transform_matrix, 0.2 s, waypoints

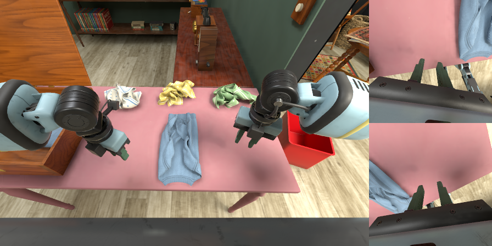R 439 -196 112, -2 5 -100, -39 -92 -4, 32. L 397 202 107, 2 -5 -100, -39 -92 4, 30. Base. Head 0 52. Camera 184 0 537, 62 0 -79, 0 -100 0
right matrix: 0.919 -0.394 -0.015 0.439 -0.393 -0.918 0.049 -0.196 -0.033 -0.039 -0.999 0.112; gripper: 0.032
left matrix: 0.919 -0.394 0.018 0.397 -0.393 -0.918 -0.050 0.202 0.036 0.039 -0.999 0.107; gripper: 0.030
base: 0.000 0.000 0.000
head: 0.000 0.908

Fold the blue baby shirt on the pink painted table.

right matrix: 0.855 -0.519 -0.024 0.430 -0.516 -0.854 0.069 -0.185 -0.057 -0.047 -0.997 0.110
left matrix: 0.855 -0.519 0.019 0.394 -0.517 -0.854 -0.061 0.193 0.048 0.043 -0.998 0.106
